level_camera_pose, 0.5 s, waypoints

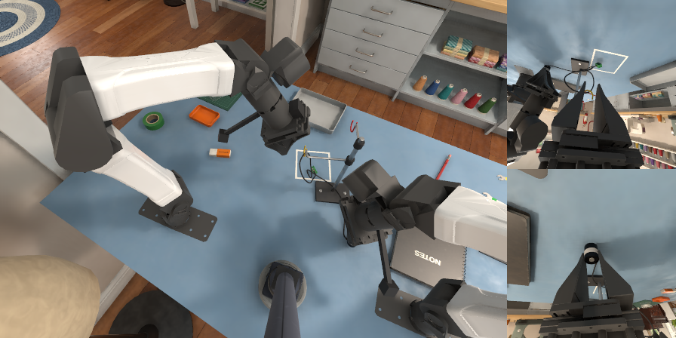R 239 605 178, -6 96 26, -98 0 -22, 23. L 69 496 364, 55 84 -7, 12 1 99, 20. Camera 631, 0 85 53, 100 0 0
R560651295494596526402500478023 L517624341555584493512501599020

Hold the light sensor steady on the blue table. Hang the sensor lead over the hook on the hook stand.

R560651295494597525402500478022 L508613342555583493512500599020
